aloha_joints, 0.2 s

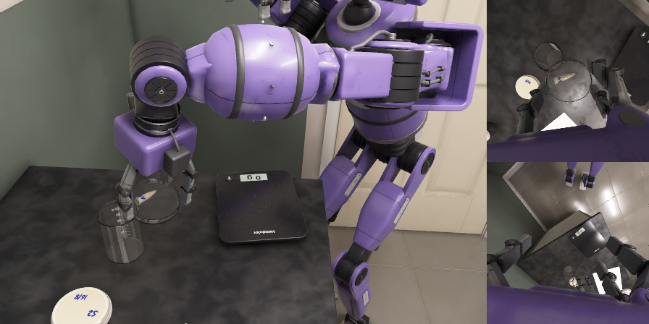R joints 161 65 -78 100 -44 109 -101, 410 -49 1319, 0 0 -100, 0 100 0, 128. L joints 133 51 -91 51 -58 88 -58, 751 101 1109, 1 -27 -96, -100 -6 0, 82. Torso joints 391. Camera 1000 628 1568, -53 -63 -57, -76 65 0
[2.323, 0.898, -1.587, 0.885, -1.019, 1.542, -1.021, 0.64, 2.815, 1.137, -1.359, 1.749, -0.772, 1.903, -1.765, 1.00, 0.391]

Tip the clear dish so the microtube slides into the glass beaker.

[2.277, 0.845, -1.512, 0.783, -0.947, 1.492, -1.045, 0.60, 2.815, 1.137, -1.359, 1.749, -0.772, 1.902, -1.765, 1.00, 0.391]
